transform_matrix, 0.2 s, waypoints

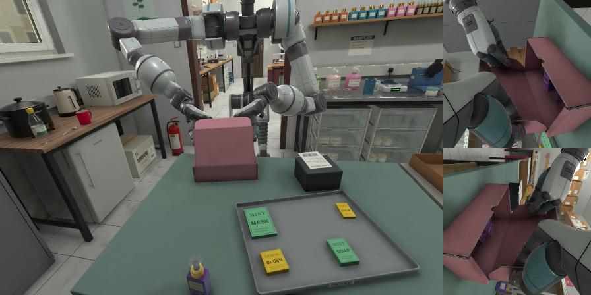R 678 -202 141, 87 -7 -48, 12 99 8, 0, tips 23 47 152, 25 65 155, 9 56 78. L 662 -1 144, 85 20 -49, -27 96 -8, 0, tips 23 -45 151, 25 -63 153, 9 -56 79. Base. Camera 1409 -10 479, -89 -12 -45, -10 99 -7
right matrix: -0.472 0.119 0.873 0.678 0.125 0.990 -0.067 -0.202 -0.873 0.078 -0.482 0.141; gripper: 0.000; thumb: 0.023 0.047 0.152; index: 0.025 0.065 0.155; middle: 0.009 0.056 0.078
left matrix: -0.453 -0.267 0.850 0.662 -0.197 0.961 0.196 -0.001 -0.869 -0.079 -0.488 0.144; gripper: 0.000; thumb: 0.023 -0.045 0.151; index: 0.025 -0.063 0.153; middle: 0.009 -0.056 0.079
base: 0.000 0.000 0.000

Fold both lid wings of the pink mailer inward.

right matrix: -0.351 0.086 0.932 0.670 0.123 0.991 -0.045 -0.203 -0.928 0.099 -0.359 0.126; thumb: 0.022 0.060 0.148; index: 0.028 0.049 0.149; middle: 0.009 0.056 0.079
left matrix: -0.328 -0.242 0.913 0.654 -0.182 0.965 0.191 -0.002 -0.927 -0.104 -0.360 0.129; thumb: 0.022 -0.057 0.148; index: 0.027 -0.051 0.148; middle: 0.009 -0.055 0.079
